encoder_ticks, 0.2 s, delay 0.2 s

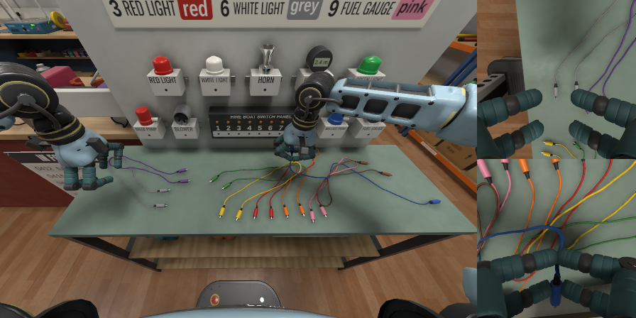R joints 113 42 -109 102 -76 83 155, 478 -170 121, 2 -2 -100, 16 99 -1, 0, tips 19 -6 108, 19 7 108, -19 11 108, -19 -12 108. L joints 142 81 -125 123 -75 99 42, 369 327 172, 0 0 -100, 100 1 0, 25, tips 19 20 109, 19 -21 109, -19 -21 109, -19 21 109. Torso joints 645. Base. Head 0 48. Camera 132 1 503, 67 0 -75, 0 -100 0
3332,2531,804,3205,1185,2997,3811,0,19,-6,108,19,7,108,-19,11,108,-19,-12,108,3664,2967,625,3450,1198,3179,2521,25,19,20,109,19,-21,109,-19,-21,109,-19,21,109,645,0,0,2048,2047,2595

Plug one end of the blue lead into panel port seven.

3267,2433,817,3037,1177,2974,3641,0,19,1,103,19,-4,100,-19,1,100,-19,-1,100,3664,2970,625,3451,1198,3180,2520,25,19,20,109,19,-20,109,-19,-20,109,-19,20,109,645,0,0,2048,2046,2594
